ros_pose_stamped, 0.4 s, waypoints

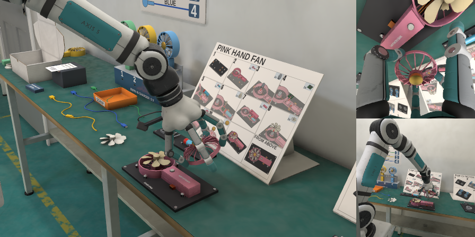R 596 -267 94, 40 -20 -89, 91 1 41, 89, tips 0 -50 146, 100 -32 140, 31 43 146, -32 44 146, -92 -30 144. Base. Camera 83 -938 545, 51 76 -40, 83 -56 0
pose: {position: {x: 0.5955, y: -0.2673, z: 0.0939}, orientation: {x: 0.698, y: 0.678, z: 0.077, w: 0.218}}
gripper: {position: 0.0891}
thumb: {thumb_x: 0.0000, thumb_y: -0.0497, thumb_z: 0.1460}
index: {index_x: 0.1002, index_y: -0.0325, index_z: 0.1398}
middle: {middle_x: 0.0314, middle_y: 0.0433, middle_z: 0.1464}
ring: {ring_x: -0.0318, ring_y: 0.0441, ring_z: 0.1465}
little: {little_x: -0.0919, little_y: -0.0298, little_z: 0.1440}
base: {forward: 0.0000, left: 0.0000, turn_left: 0.000}

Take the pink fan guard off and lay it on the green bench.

pose: {position: {x: 0.6286, y: -0.3221, z: 0.0674}, orientation: {x: 0.731, y: 0.671, z: 0.037, w: 0.119}}
gripper: {position: 0.0745}
thumb: {thumb_x: 0.0000, thumb_y: -0.0161, thumb_z: 0.1332}
index: {index_x: 0.1000, index_y: -0.0325, index_z: 0.1402}
middle: {middle_x: 0.0104, middle_y: 0.0163, middle_z: 0.1364}
ring: {ring_x: -0.0110, ring_y: 0.0151, ring_z: 0.1365}
little: {little_x: -0.0889, little_y: -0.0288, little_z: 0.1450}
base: {forward: 0.0000, left: -0.0002, turn_left: 0.000}
